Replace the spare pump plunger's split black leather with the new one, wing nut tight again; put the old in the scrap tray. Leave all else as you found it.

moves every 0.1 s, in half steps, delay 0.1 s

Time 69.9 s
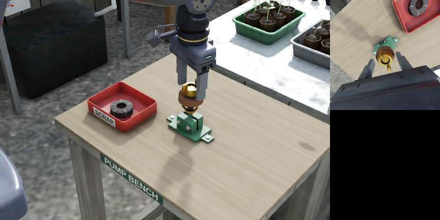C537 R515650464500600500446500584063e444556435

R498500498500408500500
R500498498498392500500
R500498500498390498500
R498498500500392498500
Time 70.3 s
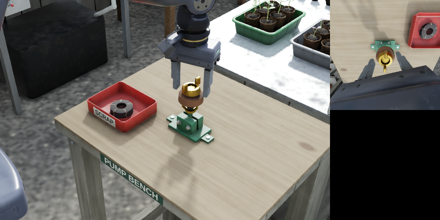C537 R516650463500600500406500534063e444556435

R498498498500392500500
R498500498498392500500
R498500500498390498500
R498498500500390498500
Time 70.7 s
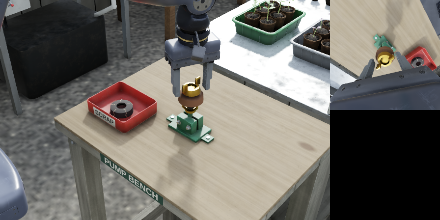C537 R515650463500600500411500454063e444556435

R498498500500390500500
R500498498498390500500
R500500498498390500500
R498500500500390500500
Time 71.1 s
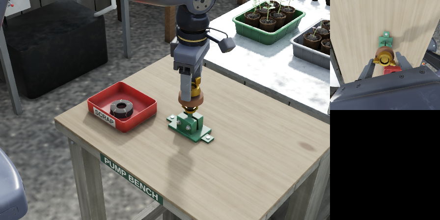C537 R516650463500600500474500403063e444556435

R498498500500392498500
R498498498498390498500
R498498498498390500500
R500500500500390500500
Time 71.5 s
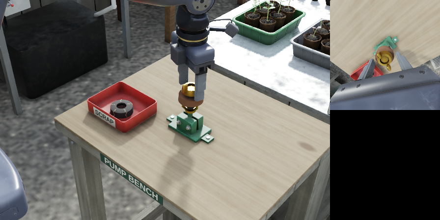C537 R515650463500600500555500416063e444556435

R500500500500392498500
R498498498498390498500
R498498498498390498500
R498498500498390500500
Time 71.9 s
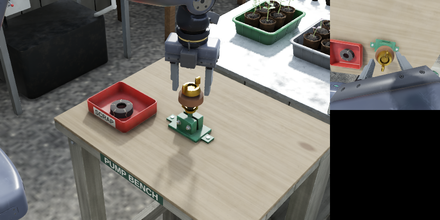C537 R515650463500600500599500483063e444556435

R498498500498390500500
R498500500500390498500
R500500498500390498500
R500498498498392500500
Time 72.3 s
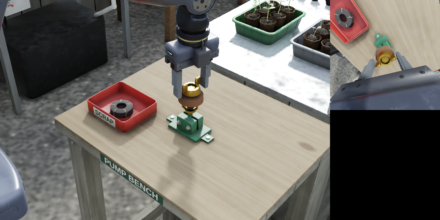C537 R515650464500600500584500554063e444556435

R498498500498392500500
R498498500500390498500
R498498500500398498460
R498500498500436500460
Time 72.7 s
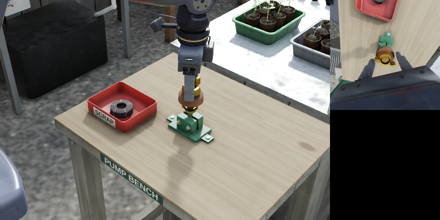C537 R515650464500600500517500599063e444556435

R498500498500474500460
R500498498500494500460
R498498498500500500490
R498498498500502500490
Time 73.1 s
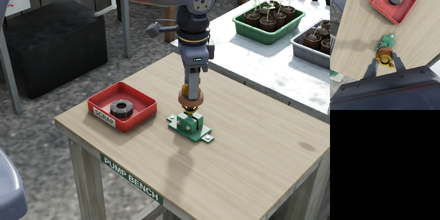C537 R515650464500600500487499599043e444556435

R498498498500502500490
hold
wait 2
R498498498500546500500
R498498498500592500500
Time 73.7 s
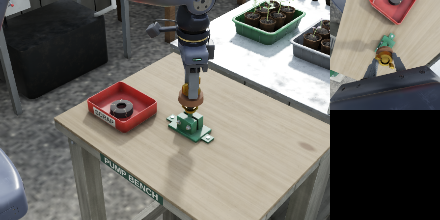C537 R515650464500600501488499599043e444556435

R498498498500608500500
R498498498502610502500
R499498496502610502500
R499498496502610500500
